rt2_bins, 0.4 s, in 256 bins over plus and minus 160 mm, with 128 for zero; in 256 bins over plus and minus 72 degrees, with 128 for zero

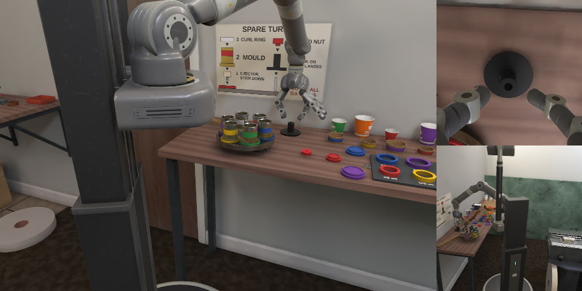R 536 497 85, 0 0 -100, 88 -47 0, 45, tips 0 -35 176, 30 125 157, 0 33 178, -30 125 157. Base. Camera 115 -693 458, 8 92 -39, 100 -9 -1

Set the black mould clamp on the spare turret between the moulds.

0 128 128 113 128 128 128 201 128 132 128 128 128 128 128 123 128 128 128 128 128 128 128
